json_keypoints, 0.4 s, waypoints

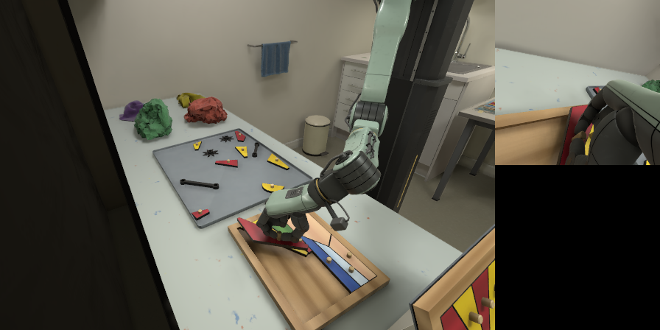R 641 194 63, 5 -7 -100, 61 -78 9, 0, tips 22 42 128, 25 67 131, 8 54 76, -14 51 67. Base. Camera 940 547 566, -44 -73 -53, -85 52 -2
{"arm": {"points": [634.8, 202.5, 182.3, 634.9, 201.5, 61.9, 647.2, 185.8, 63.7], "thumb": [22.0, 41.8, 127.9], "index": [24.8, 67.3, 130.6], "middle": [8.4, 54.2, 75.8], "ring": [-14.2, 51.4, 66.9]}, "base": [0.0, 0.0, 0.000]}

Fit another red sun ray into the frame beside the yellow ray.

{"arm": {"points": [634.0, 210.9, 166.9, 634.2, 209.8, 46.5, 646.6, 194.0, 48.3], "thumb": [24.0, 48.8, 124.9], "index": [26.0, 59.6, 126.3], "middle": [8.5, 53.8, 76.0], "ring": [-14.3, 51.4, 66.8]}, "base": [0.1, 0.0, 0.000]}
